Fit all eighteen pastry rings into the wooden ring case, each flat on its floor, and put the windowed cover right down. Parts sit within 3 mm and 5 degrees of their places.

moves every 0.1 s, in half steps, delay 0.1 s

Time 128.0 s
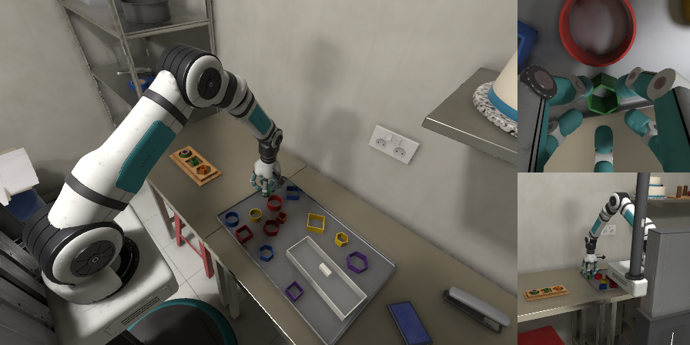C544 R510686423500600500410500544041t500471646i527491647m516523647r483523647l473491646e467550367

R500514497
hold
R500498497
hold
Rt500501500i498501500m499498500r501498500l501501500
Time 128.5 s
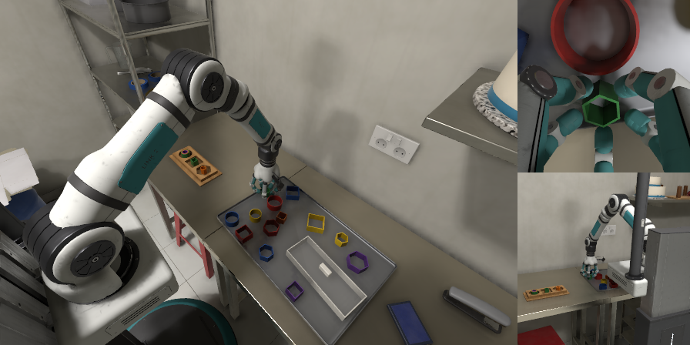C544 R510689423500600500410500543041t500471646i527491647m516523647r483523647l473491646e468551368

Rt500505500i495502500m497495500r503495500l504502500
Rr503495500
Rt500505500i496501500l504501500
Rt500502499i496501498m498497498r503497498l503501499
Rt500505498i492503496m495493496r506493496l507502497
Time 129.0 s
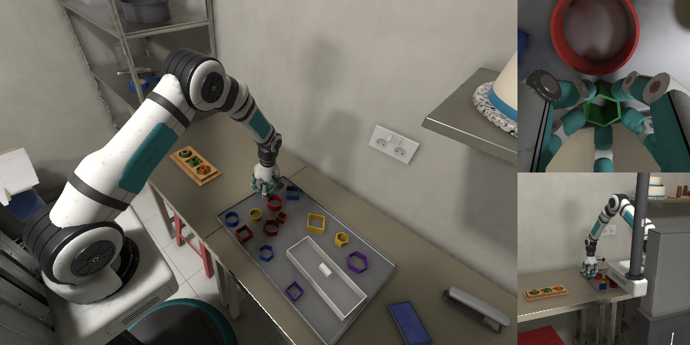C544 R510689423500600500410500543032t500475647i523493647m514519647r486519647l476492647e468551368

R500496497
R500480497
R498460499t500504498m496495497
R492436501500504500500
